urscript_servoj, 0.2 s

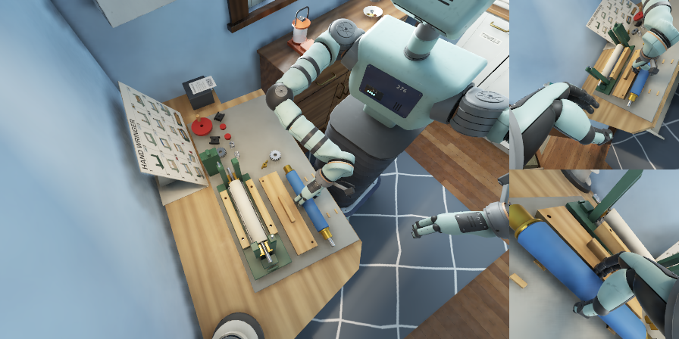R joints 91 21 -87 95 84 -111 152, 491 38 37, 0 0 -100, 95 -31 0, 50, tips 13 7 105, 18 70 105, 4 70 105. L joints 109 105 -79 113 139 -74 12, 451 313 316, 0 0 -100, -76 65 0, 41, tips 13 -12 105, 18 -66 106, 3 -65 105. Torso joints 213. Base. Camera 798 158 875, -27 -37 -89, -73 68 -6
servoj([1.5943, 0.3683, -1.5169, 1.6576, 1.4601, -1.9428, 2.6459]) # right
rq_move(96) # right
set_thumb([0.013, 0.007, 0.105]) # right
set_index([0.018, 0.070, 0.105]) # right
set_middle([0.004, 0.070, 0.105]) # right
servoj([1.8982, 1.8372, -1.3842, 1.9771, 2.4280, -1.2923, 0.2178]) # left
rq_move(127) # left
set_thumb([0.013, -0.012, 0.105]) # left
set_index([0.018, -0.066, 0.106]) # left
set_middle([0.003, -0.065, 0.105]) # left
set_torso([0.213])
set_base([0.000, 0.000, 0.0000])

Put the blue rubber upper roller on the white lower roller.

rq_move(121) # right
set_thumb([0.013, 0.011, 0.105]) # right
set_index([0.018, 0.065, 0.105]) # right
set_middle([0.004, 0.065, 0.105]) # right
rq_move(125) # left
set_base([0.000, 0.000, -0.0001])
